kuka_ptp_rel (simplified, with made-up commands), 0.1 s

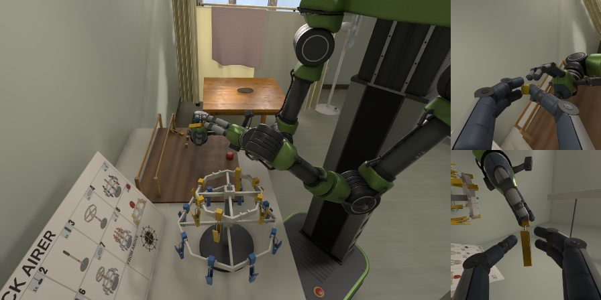R joints 48 2 101 96 -100 -82, 462 -340 237, 39 62 69, -47 -51 72, 27, tips 0 -23 145, 12 22 147, -12 22 146. L joints -37 22 105 58 -94 4, 457 -291 266, 20 -98 -1, -69 -14 -71, 6, tips 0 12 146, 12 -12 147, -12 -12 146. Torso joints 529. Base. Camera 869 262 662, -53 -61 -58, -77 64 3

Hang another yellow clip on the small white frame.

R: PTP_REL {A1 1.26, A2 -0.63, A3 -0.12, A4 -0.82, A5 -1.10, A6 1.35}
L: PTP_REL {A1 0.00, A2 -0.07, A3 0.39, A4 -0.25, A5 -0.16, A6 0.98}
L: GRIP(0.0)
